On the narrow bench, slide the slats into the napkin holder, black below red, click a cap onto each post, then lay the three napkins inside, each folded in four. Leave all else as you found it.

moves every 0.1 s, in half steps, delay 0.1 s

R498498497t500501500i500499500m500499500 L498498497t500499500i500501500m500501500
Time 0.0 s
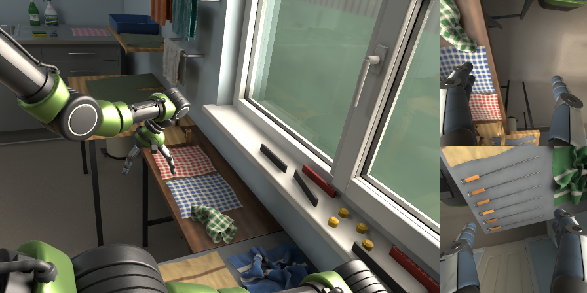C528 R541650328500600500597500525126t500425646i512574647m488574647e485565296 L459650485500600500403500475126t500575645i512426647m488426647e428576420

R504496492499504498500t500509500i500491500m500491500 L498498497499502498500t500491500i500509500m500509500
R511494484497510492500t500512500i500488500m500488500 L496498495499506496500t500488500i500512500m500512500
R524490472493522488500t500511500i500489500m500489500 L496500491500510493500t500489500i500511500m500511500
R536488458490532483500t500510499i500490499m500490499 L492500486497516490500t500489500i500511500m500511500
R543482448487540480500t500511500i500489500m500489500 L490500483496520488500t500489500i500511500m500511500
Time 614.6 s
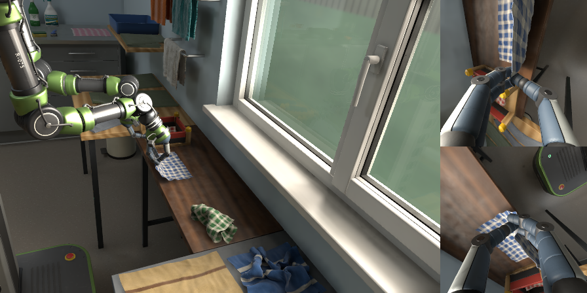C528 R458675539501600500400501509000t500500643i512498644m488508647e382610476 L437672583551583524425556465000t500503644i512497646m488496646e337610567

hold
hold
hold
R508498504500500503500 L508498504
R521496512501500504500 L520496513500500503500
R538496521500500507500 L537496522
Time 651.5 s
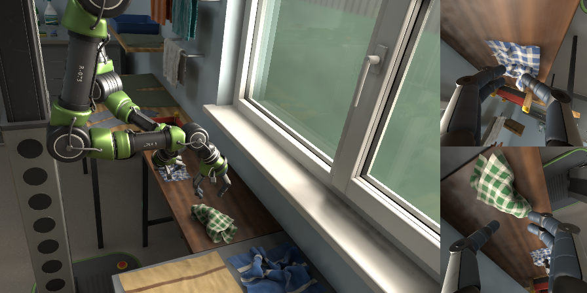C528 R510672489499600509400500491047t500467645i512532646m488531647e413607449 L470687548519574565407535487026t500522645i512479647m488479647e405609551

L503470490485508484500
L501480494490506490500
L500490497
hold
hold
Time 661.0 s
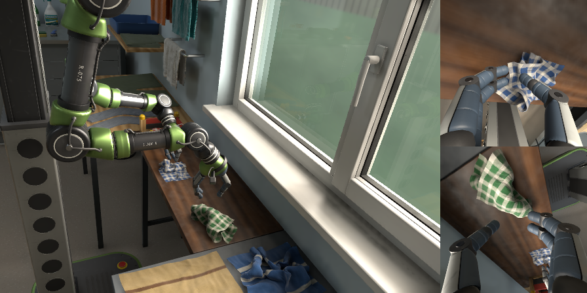C528 R509671489499600509400500491047t500467645i512532646m488531647e413607449 L469692576513598484561479424022t500520645i512481646m488481646e384610554

L498484497517500512500m500498500
L498486497517500512500
L498488497516500511500
L500488497516500511500
L499492498512500509500
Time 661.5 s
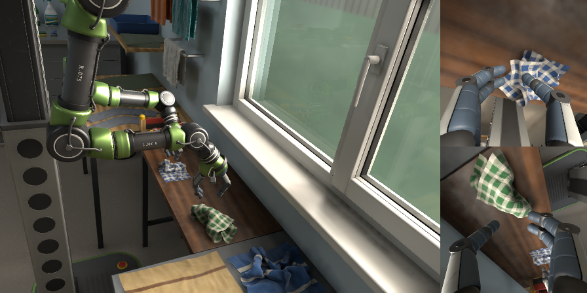C528 R509671489499600509400500491047t500467645i512532646m488531647e413607449 L469689576504600495562494422028t500523646i512478647m488478647e382610554

L499494498508500507500
L499496498505500504500
hold
hold
hold
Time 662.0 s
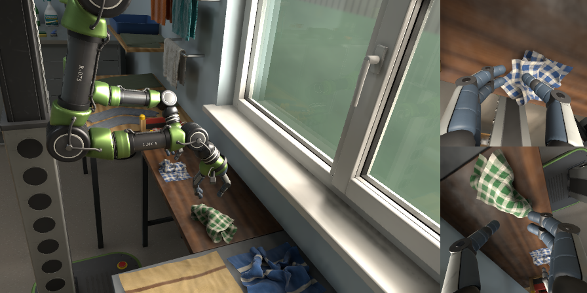C528 R509671489499600509400500491047t500467645i512532646m488531647e413607449 L469688575501600500563500422028t500523646i512478647m488478647e381610555

L493494500495502496500t500502500i500498500m500498500
L487488500488504491500t500504500i500496500m500496500
L479480498478508484500
L472474496469512478500
L471470494464514475500
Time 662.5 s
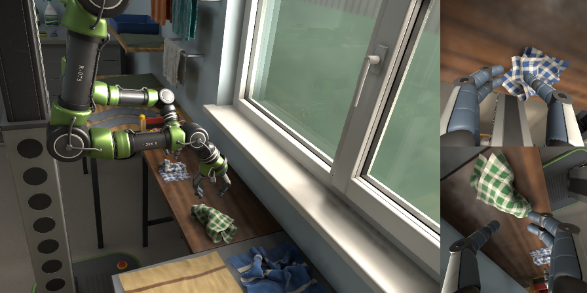C528 R509671489499600509400500491047t500467645i512532646m488531647e413607449 L467687575505600493560491421034t500526646i512475647m488475647e380610554

L471472492462516473500
L474482482461518474500
L477494472461518474500
L482506463460518477500
L486514458464516479500
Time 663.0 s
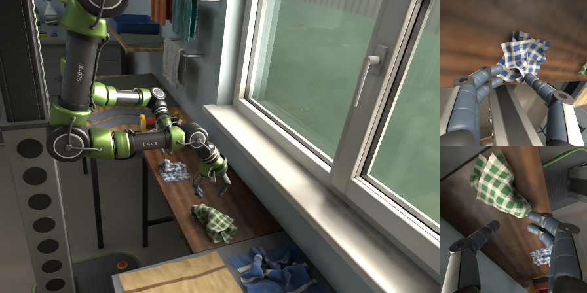C528 R509671489499600509400500491047t500467645i512532646m488531647e413607449 L462683572520592467547461421035t500527646i512474647m488474647e381610551

L492524459474512485500
L498532461483508490500
L503534468
L504530475
L504520485
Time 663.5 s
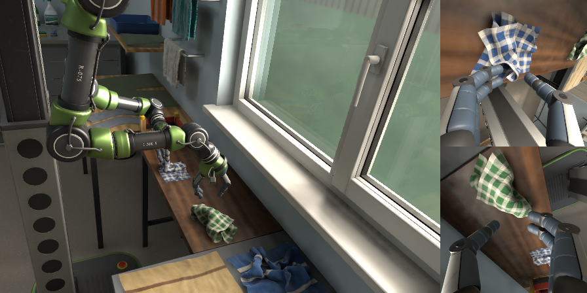C528 R509671489499600509400500491047t500467645i512532646m488531647e413607449 L462688564525584452538446425035t500527646i512474647m488474647e384610553

hold
hold
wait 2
Lt500494500i500505500m500505500
L499500498
L500502497i500505500m500505500
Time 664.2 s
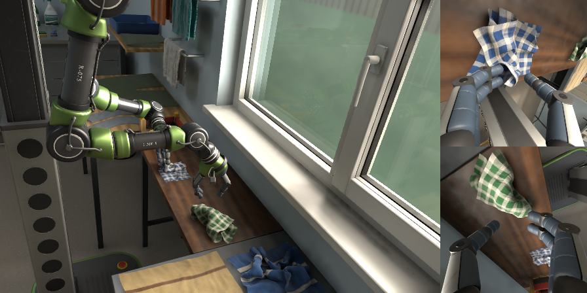C528 R509671489499600509400500491047t500467645i512532646m488531647e413607449 L462690562525584452538446425034t500526646i512475647m488475647e384610554

Lt500494500i500505500m500505500
L500502497t500494500i500505500m500505500
L500502497t500494500i500505500m500505500
Lt500494500i500505500m500505500
Lt500494500i500505500m500505500
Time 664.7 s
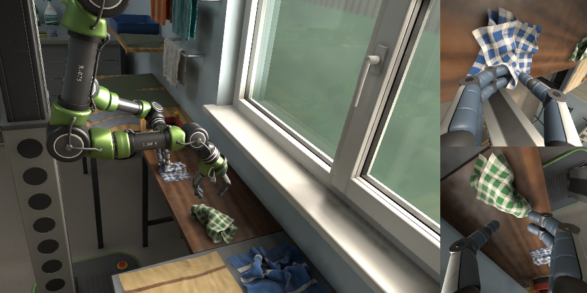C528 R509671489499600509400500491047t500467645i512532646m488531647e413607449 L462690562525584452538446425016t500516646i512483647m488483647e384610554

Lt500494500i500505500m500505500
Lt500494500i500506500m500505500
L499498498t500494500i500506500m500506500
Lt500494500i500506500m500506500
Lt500494500i500506500m500506500
